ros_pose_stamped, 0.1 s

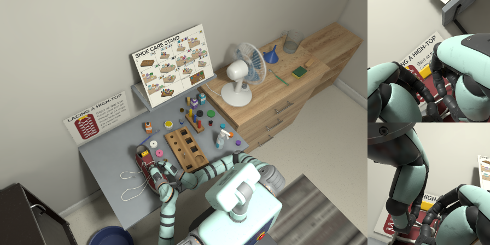R 527 67 144, 69 56 -45, 61 -12 79, 0, tips 15 32 91, 17 44 92, 5 37 54. L 523 86 147, 60 -15 -79, -80 -5 -60, 0, tips 15 -31 90, 16 -44 92, 6 -37 56. Base. Camera -18 365 1505, 42 -36 -83, -62 -78 3
right_pose: {position: {x: 0.5270, y: 0.0671, z: 0.1444}, orientation: {x: 0.544, y: 0.655, z: 0.514, w: 0.103}}
right_gripper: {position: 0.0000}
right_thumb: {thumb_x: 0.0147, thumb_y: 0.0318, thumb_z: 0.0905}
right_index: {index_x: 0.0167, index_y: 0.0435, index_z: 0.0921}
right_middle: {middle_x: 0.0053, middle_y: 0.0371, middle_z: 0.0544}
left_pose: {position: {x: 0.5234, y: 0.0856, z: 0.1465}, orientation: {x: -0.669, y: 0.669, z: -0.278, w: 0.167}}
left_gripper: {position: 0.0000}
left_thumb: {thumb_x: 0.0146, thumb_y: -0.0309, thumb_z: 0.0903}
left_index: {index_x: 0.0159, index_y: -0.0436, index_z: 0.0917}
left_middle: {middle_x: 0.0057, middle_y: -0.0371, middle_z: 0.0563}
base: {forward: 0.0000, left: 0.0000, turn_left: 0.000}

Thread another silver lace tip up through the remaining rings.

right_pose: {position: {x: 0.5269, y: 0.0673, z: 0.1445}, orientation: {x: 0.544, y: 0.655, z: 0.514, w: 0.103}}
right_gripper: {position: 0.0002}
right_thumb: {thumb_x: 0.0147, thumb_y: 0.0298, thumb_z: 0.0905}
right_index: {index_x: 0.0165, index_y: 0.0444, index_z: 0.0921}
right_middle: {middle_x: 0.0053, middle_y: 0.0356, middle_z: 0.0544}
left_pose: {position: {x: 0.5235, y: 0.0855, z: 0.1465}, orientation: {x: -0.669, y: 0.669, z: -0.278, w: 0.167}}
left_thumb: {thumb_x: 0.0153, thumb_y: -0.0347, thumb_z: 0.0882}
left_index: {index_x: 0.0170, index_y: -0.0403, index_z: 0.0894}
left_middle: {middle_x: 0.0057, middle_y: -0.0371, middle_z: 0.0542}
